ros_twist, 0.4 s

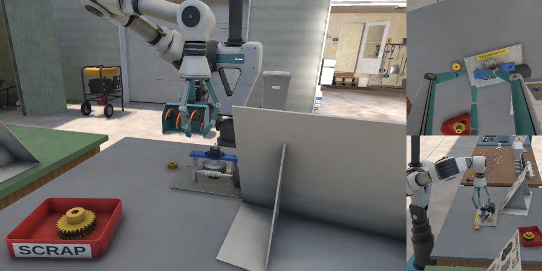R 445 6 134, 0 0 -100, 58 82 0, 44, tips 0 -28 200, 25 14 199, -24 14 200. Base. Camera 1068 274 340, -89 -34 -31, -37 93 3

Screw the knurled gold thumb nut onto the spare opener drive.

twist: {linear: {x: -0.007, y: -0.091, z: -0.057}, angular: {x: 0.00, y: -0.01, z: 1.19}}
gripper: {position: 0.044}
thumb: {thumb_x: 0.000, thumb_y: 0.000, thumb_z: 0.000}
index: {index_x: 0.000, index_y: 0.000, index_z: 0.000}
middle: {middle_x: 0.000, middle_y: 0.000, middle_z: 0.000}
cmd_vel: {linear: {x: 0.000, y: 0.000}, angular: {z: 0.000}}
